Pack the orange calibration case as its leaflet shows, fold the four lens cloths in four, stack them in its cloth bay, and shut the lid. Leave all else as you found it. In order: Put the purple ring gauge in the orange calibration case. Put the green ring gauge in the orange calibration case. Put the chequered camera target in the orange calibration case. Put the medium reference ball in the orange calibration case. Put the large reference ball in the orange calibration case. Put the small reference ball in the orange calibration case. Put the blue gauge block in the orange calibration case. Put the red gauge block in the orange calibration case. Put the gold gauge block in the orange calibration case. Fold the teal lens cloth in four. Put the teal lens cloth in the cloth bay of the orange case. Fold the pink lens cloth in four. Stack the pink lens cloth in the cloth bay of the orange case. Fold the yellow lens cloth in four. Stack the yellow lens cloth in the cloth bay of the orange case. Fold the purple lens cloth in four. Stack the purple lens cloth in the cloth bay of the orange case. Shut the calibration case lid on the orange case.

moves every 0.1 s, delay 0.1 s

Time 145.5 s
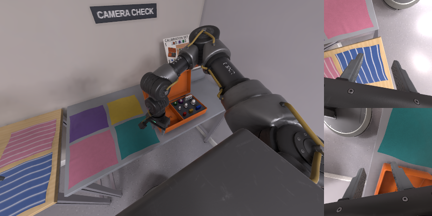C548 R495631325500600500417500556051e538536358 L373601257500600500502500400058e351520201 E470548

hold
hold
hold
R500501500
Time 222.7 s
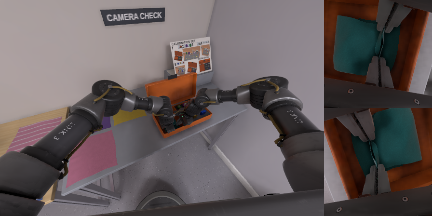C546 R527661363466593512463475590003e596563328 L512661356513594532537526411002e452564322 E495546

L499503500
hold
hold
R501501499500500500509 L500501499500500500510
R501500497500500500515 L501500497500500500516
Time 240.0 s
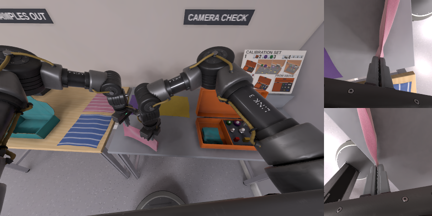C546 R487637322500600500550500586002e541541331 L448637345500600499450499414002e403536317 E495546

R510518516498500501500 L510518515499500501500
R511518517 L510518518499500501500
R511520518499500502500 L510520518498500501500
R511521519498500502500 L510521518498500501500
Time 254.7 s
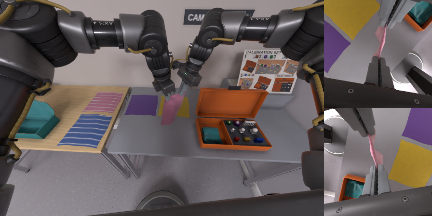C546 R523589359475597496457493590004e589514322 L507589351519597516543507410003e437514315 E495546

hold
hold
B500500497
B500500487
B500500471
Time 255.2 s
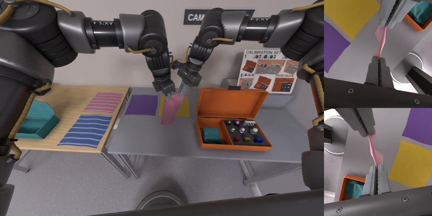C546 R523589359475597496457493590004e589514322 L507589351519597516543507410003e437514315 E495546

R503500499 L502500500 B500500455
B500500443
L504500499 B500500435
L502499499 B500500429
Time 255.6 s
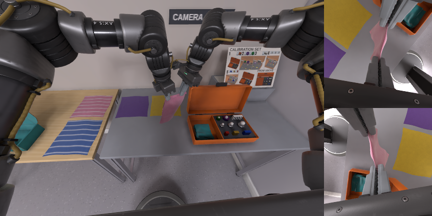C546 R524589359475597496457493590004e590514322 L507589351519597516543506410003e438514315 E495546

R500499499 L500499499 B500500427
B500500428
B500500432
R500500500 B500500439
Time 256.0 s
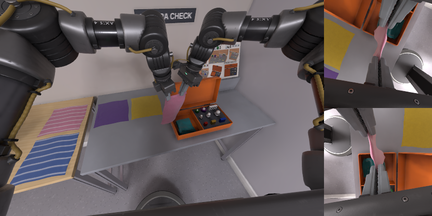C546 R524589359475597496457493590004e592514320 L507589351519597516543507410003e440514317 E495546

B500500452
B500500465
R497500500 B500500480
R496500500 L496500500
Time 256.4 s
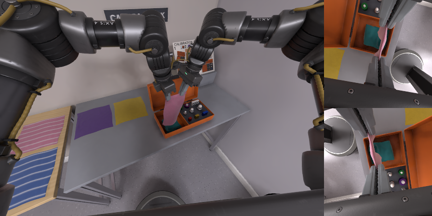C546 R524589359475597496457493590004e589514322 L507589351519597516543507410003e437514315 E495546

R496500500 L496500500
hold
hold
hold
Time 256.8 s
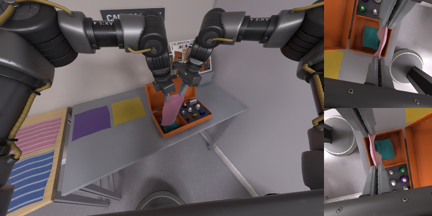C546 R523589359475597496457493590004e590514322 L507589351519597516543507410003e438514315 E495546

hold
hold
hold
hold
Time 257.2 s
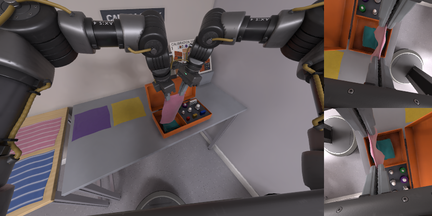C546 R523589359475597496457493590004e589515322 L507589351519597516543507410003e437514315 E495546

hold
hold
hold
hold
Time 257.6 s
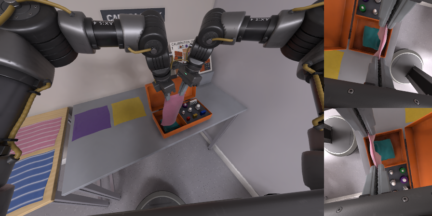C546 R523589359475597496457493590004e589515322 L507589351519597516543507410003e437514315 E495546

hold
hold
hold
hold
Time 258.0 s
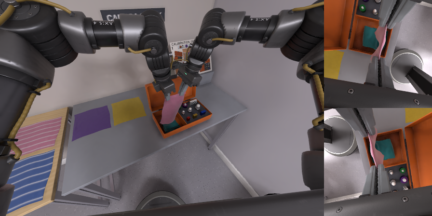C546 R523589359475597496457493590004e589515322 L507589351519597516543507410003e438514315 E495546

hold
hold
hold
hold
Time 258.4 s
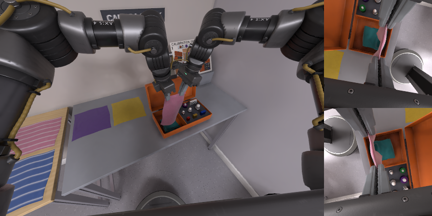C546 R523589359475597496457493590004e589515322 L507589351519597516543507410003e437514315 E495546

hold
hold
hold
hold
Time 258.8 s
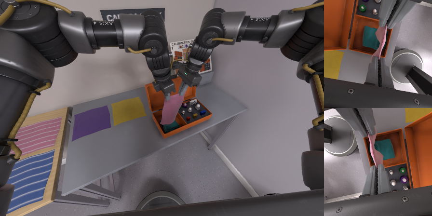C546 R523589359475597496457493590004e589515322 L507589351519597516543507410003e437514315 E495546

hold
hold
hold
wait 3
R503500495 L503501495
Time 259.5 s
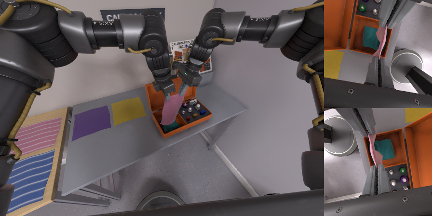C546 R523589359475597496457493590004e589515322 L507589351519597516543507410003e437514315 E495546

R506500490 L506503491
R508501488500501500500 L508505488500501500500
R507502489 L507506489
R506503491 L505507491
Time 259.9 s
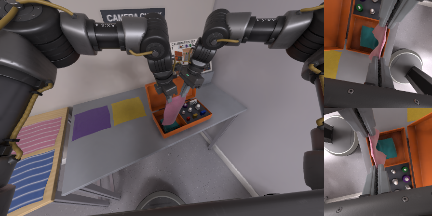C546 R525590356475597496458493590004e592515321 L509590348519597516543507410003e438515316 E495546

R504505494499501500500 L503509494499501500500
R502507496 L502510497
R501510498 L501512499
R500516500 L500517500
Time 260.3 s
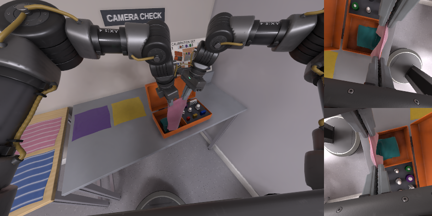C546 R527592353475597496458493591004e596517321 L510595345519597515542506409003e439518317 E495546

R500521501 L500521500
R500523501500500499500 L499524501
R499523501499500499500 L498523501499500499500
R498518503 L498518503
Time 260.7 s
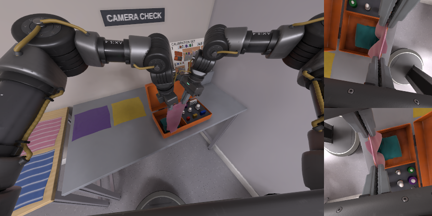C546 R527600354476597495458494591004e595521323 L510602346519597515542506409003e439522318 E495546

R497514506 L496514505
R495508510 L495509510
R494507513 L493508513
R493508515 L492508516499500500500
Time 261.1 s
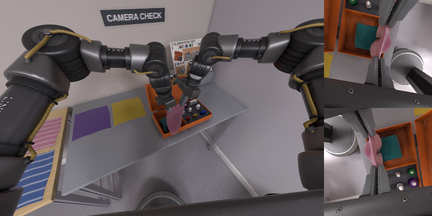C546 R525605356476597494458495591004e593524325 L509607348520597514542505409003e438526320 E495546

R492509516499500499500 L492509516
R492511517 L491510517e498504501
R492512517 L491512517
R492513518 L492513517500500499500
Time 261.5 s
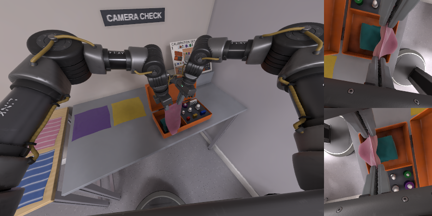C546 R523609363476597493458496591004e587526328 L506611355520597513542504409003e438529321 E495546

R492514517500501500500 L492515516
R492517517 L491517517
R491519518 L491520518499500500500
R492521518500500499500e476511506 L492521518
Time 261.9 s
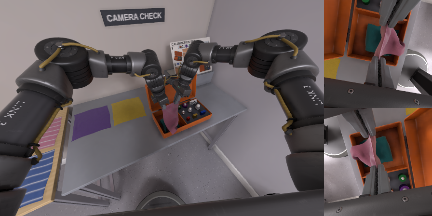C546 R519615369476597493459497591004e579531331 L502617362521597513542503409003e437533322 E495546

R492521518 L492521518
R492521517500500500500 L491521517500500500500
R491520517500500500500 L491521516
R493519516 L493519515
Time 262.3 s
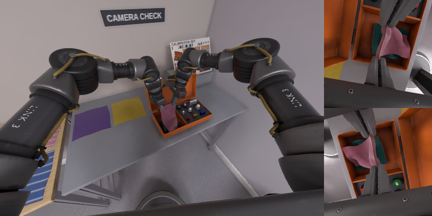C546 R516623376477597492458497591004e570536333 L499626368521597512542502409003e438539323 E495546

R493517514 L493517514500500500500
R495514512500500500500 L494513512
R495510510 L495510510
R496508509 L496508508
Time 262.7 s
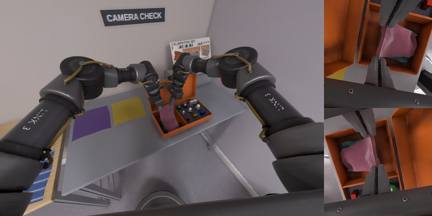C546 R513630382477597492458498591004e559543334 L497632374521597511542501409003e441546323 E495546

R497506507 L496506507
R498503504 L498504504
R499501502
hold
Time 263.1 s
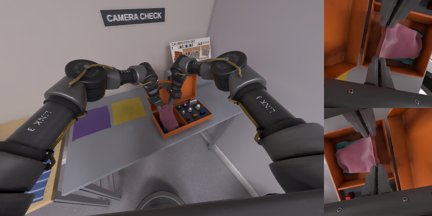C546 R513632384477597492458498591004e556545334 L496634376521597512542502409003e442547323 E495546

hold
hold
hold
R502500496 L502500496
R505501491 L504500492
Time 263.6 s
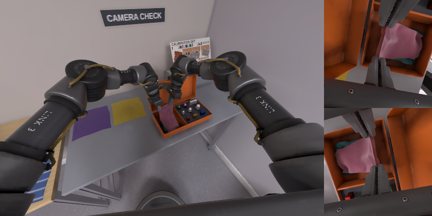C546 R512632384477597492458498591004e556545334 L496634376521597512542502409003e442547323 E495546

R508501487 L506500487501500500500
R509502484501500501500 L508501485
R510503482 L509503482501500501500
R510506480502500501500 L510505481501500501500
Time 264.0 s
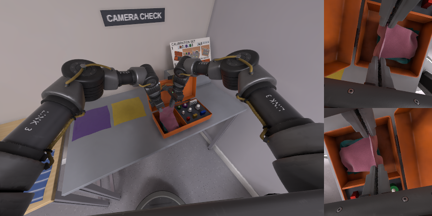C546 R515633379477597493458497591004e563544334 L498635371521597513542503409003e440547324 E495546

R511508479 L511507480502500501500e499499500
R511510479502500501500 L510509480
R511513479 L510512479502501501500
R511516479502500501500 L510514480
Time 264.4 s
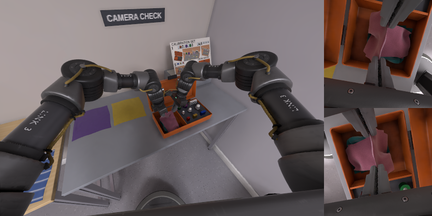C546 R519636371476597495458494591004e576545333 L502638364520597515542505409003e439547324 E495546

R510518481 L510516482502500501500
R510519483502500501500 L509518484
R509521484502500501500e518510497 L508520485502500501500
R508522485 L507521487502500501500
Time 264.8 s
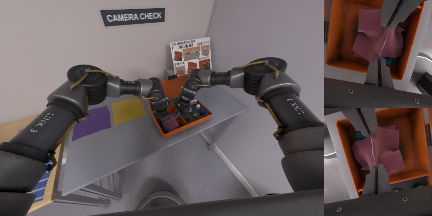C546 R523643364475597498458491590004e585549332 L506644357519597517542508409003e441551324 E495546

R507522488501500501500 L506521489502500501500
R505522491502500501500 L505521491502500501500
R505522494 L504520494
R503521495502500501500 L503519496502500501500
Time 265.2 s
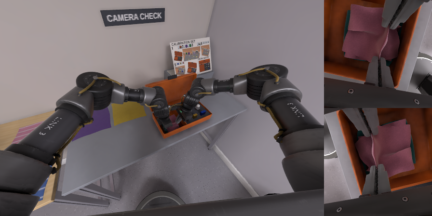C546 R526652360473596500458488590004e590554331 L508652353517596520541511410003e443557323 E495546

R503518497 L501517498e507509499
R502516497501500501500 L501515498
R502513499 L501512499501500500500
R501511500501501500500 L500510500
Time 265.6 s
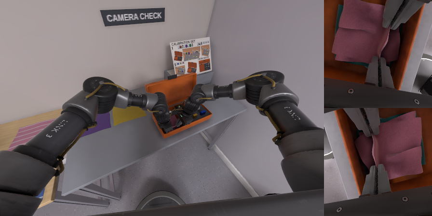C546 R527659358472596501458487590004e591559330 L509659352517596521541513410003e446561323 E495546

R500507500
hold
hold
hold
R501499499500500500510 L500500499500500501510
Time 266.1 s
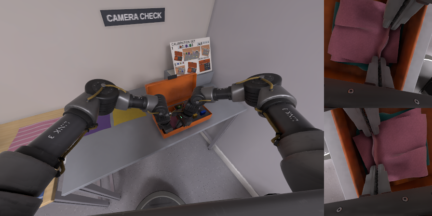C546 R527661358472596502459486590004e591561330 L509661352517596522542513410003e446563323 E495546

R501499499500500500515 L501499498500500501515
R501498498 L501498498
R501498498 L501497498
R501496498 L501497498
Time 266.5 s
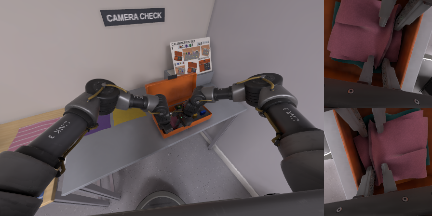C546 R527661358472596502459486590019e592561330 L509660352516596522541514410018e447563323 E495546

R500495499 L500496499
R500490500 L500491499
R499485500 L500485500
R499477501e503482499 L500477500
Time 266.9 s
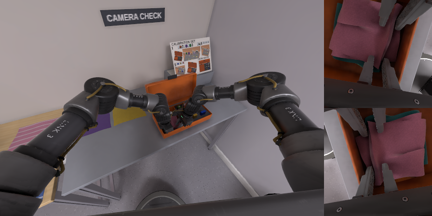C546 R527658358472596502459486590019e593560330 L509658351516596522541513410018e447562323 E495546

R499471501e503479500 L499470502
R498465503e503475500 L498465503
R497465504e502477499 L498464505
R498476503e500484500 L498477503
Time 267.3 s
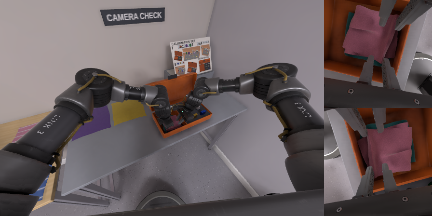C546 R527646359472596503459486590019e594552330 L509646352516596522541514410018e445554323 E495546

Re499493500 L499491501
hold
hold
hold
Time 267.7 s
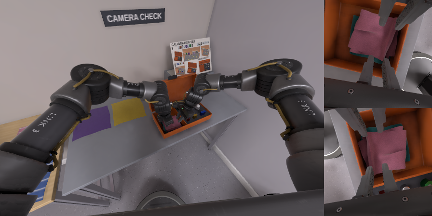C546 R526643359472596502459486590019e594549330 L509643353516596522541513410018e444550323 E495546

hold
R494498499500501499500 L489498499499502500500
R486497500500503497504 L477497499498503502505
R477495500499505495500 L460495500497504503500
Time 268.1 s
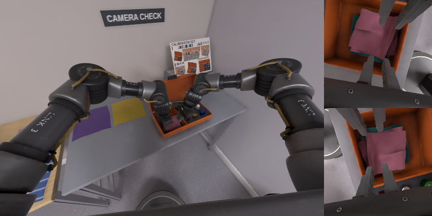C546 R525642359473596502460486591019e593548330 L506642353516597521540513409018e442550324 E495546

R470494499499506494507 L449495499496506504506e465487500
R467493499498507493500 L442493498495507505500e461484498
R466492499498508492504 L443493498495507505503e461485496
R467492498498508492500 L443493498494506505500e460486494
